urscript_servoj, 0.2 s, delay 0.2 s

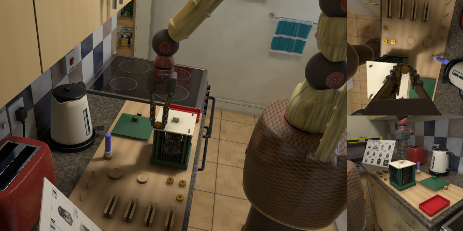R joints -24 10 36 98 1 36 -89, 497 214 1110, -1 0 -100, 92 39 0, 22. Torso joints 421. Camera 115 1074 1738, 30 -79 -54, -90 -42 11
servoj([-0.4265, 0.1760, 0.6263, 1.7019, 0.0097, 0.6357, -1.5580])
rq_move(212)
set_torso([0.421])

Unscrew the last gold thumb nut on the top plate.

servoj([-0.4320, 0.1679, 0.6307, 1.7084, -0.0063, 0.6204, -2.4558])
rq_move(232)
